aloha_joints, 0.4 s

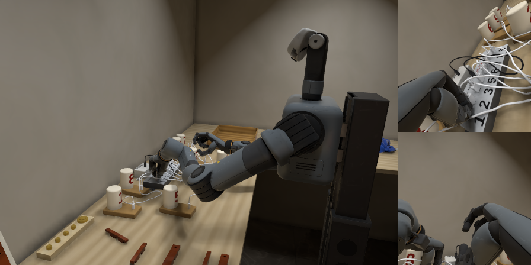R joints -20 34 -24 126 -70 -28 124, 502 -162 186, 80 37 -46, 59 -41 70, 12, tips 17 27 108, 26 66 109, 6 44 74, -13 40 66. L joints 51 19 -61 79 27 -48 35, 654 -95 54, 17 -7 -98, -79 59 -18, 0, tips 17 -41 123, 24 -48 124, 6 -54 125, -14 -42 56. Torso joints 693. Base. Camera 76 1051 607, 31 -91 -26, -94 -33 3
[0.893, 0.335, -1.061, 1.373, 0.463, -0.836, 0.620, 0.00, 0.017, -0.041, 0.123, 0.024, -0.048, 0.124, 0.006, -0.054, 0.125, -0.014, -0.042, 0.056, -0.344, 0.598, -0.416, 2.196, -1.224, -0.493, 2.164, 0.12, 0.017, 0.027, 0.108, 0.026, 0.066, 0.109, 0.006, 0.044, 0.074, -0.013, 0.040, 0.066, 0.693, 0.000, 0.000, 0.000]

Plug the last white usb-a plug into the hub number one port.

[0.883, 0.318, -1.075, 1.310, 0.475, -0.799, 0.605, 0.00, 0.024, -0.083, 0.095, 0.022, -0.026, 0.112, 0.006, -0.030, 0.110, -0.013, -0.042, 0.057, -0.329, 0.599, -0.418, 2.187, -1.203, -0.496, 2.150, 0.13, 0.017, 0.026, 0.108, 0.026, 0.066, 0.109, 0.006, 0.044, 0.074, -0.013, 0.040, 0.066, 0.692, 0.000, 0.000, 0.000]
